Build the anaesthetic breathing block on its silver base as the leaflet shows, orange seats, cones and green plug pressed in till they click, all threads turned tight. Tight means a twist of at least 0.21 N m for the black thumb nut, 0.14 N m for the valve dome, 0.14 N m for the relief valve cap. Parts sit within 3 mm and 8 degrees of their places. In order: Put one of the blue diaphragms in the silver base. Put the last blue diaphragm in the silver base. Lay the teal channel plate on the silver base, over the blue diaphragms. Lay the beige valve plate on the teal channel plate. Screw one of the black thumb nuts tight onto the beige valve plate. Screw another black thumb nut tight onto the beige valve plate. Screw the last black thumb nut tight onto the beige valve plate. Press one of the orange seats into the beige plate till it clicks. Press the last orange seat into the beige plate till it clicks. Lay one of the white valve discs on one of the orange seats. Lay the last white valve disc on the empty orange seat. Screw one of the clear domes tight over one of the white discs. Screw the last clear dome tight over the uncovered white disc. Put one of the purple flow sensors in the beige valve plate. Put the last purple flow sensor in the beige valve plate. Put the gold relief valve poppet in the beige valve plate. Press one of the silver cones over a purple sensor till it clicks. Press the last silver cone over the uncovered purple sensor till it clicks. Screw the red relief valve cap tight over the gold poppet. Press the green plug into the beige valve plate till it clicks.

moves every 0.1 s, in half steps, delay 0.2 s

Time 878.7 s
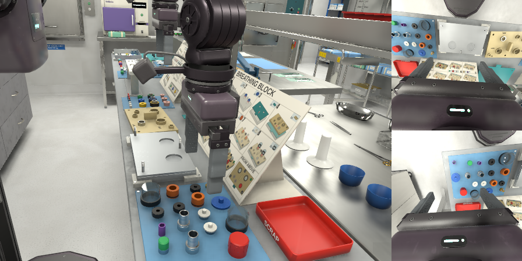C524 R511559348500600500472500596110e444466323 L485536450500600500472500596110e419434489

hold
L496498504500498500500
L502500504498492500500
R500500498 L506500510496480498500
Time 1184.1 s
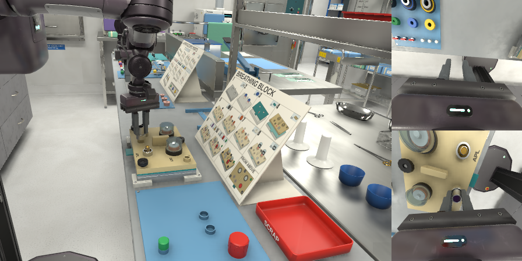C524 R466597461500600500420500441021e482500395 L436577550500600500528500404027e366494564

R496490496500468500500
R498488498500446500500
R498490498500426500500
R498490498500414500500
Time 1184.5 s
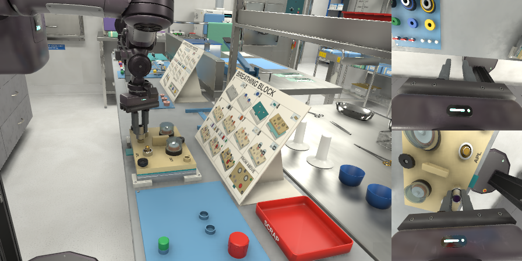C524 R465596461500600500427500431021e482499395 L436577550500600500528500404027e366494564

R500488500500410500500e498464510
R500488500500410500500e497464512
R500490498502410500500e495468512
R498490498502410500500
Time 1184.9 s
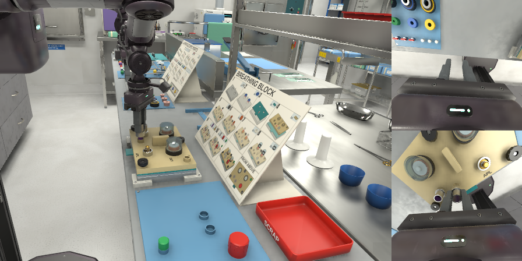C524 R465594461500600499482500402021e481493397 L436577550500600500528500404027e366493564

R498486498500410500500
R498488496500410500500
R498490500500416500500
R500490498500424500500
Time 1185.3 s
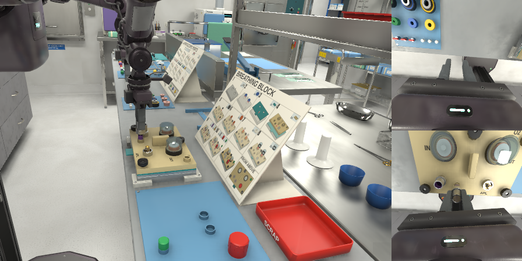C524 R465592461500600500549500413021e480485399 L436577550500600500528500404027e366493564

R500492498500444500500
R498496498500466500500e494486508
R498498498500482500500
hold
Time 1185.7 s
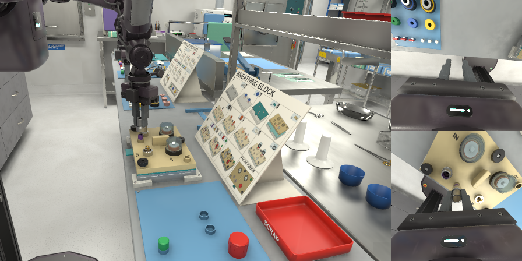C524 R466590462500600500588500453021e479480400 L436577550500600500528500404027e366493564

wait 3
R500498496
hold
hold
R498500496
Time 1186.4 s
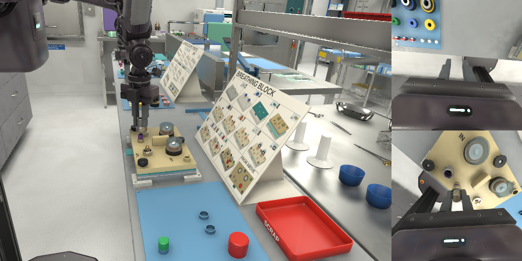C524 R466590462500600500592500460021e479479401 L436577550500600500528500404027e366493564

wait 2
R498510496
R498524496
R498528498
R500526498502500500500
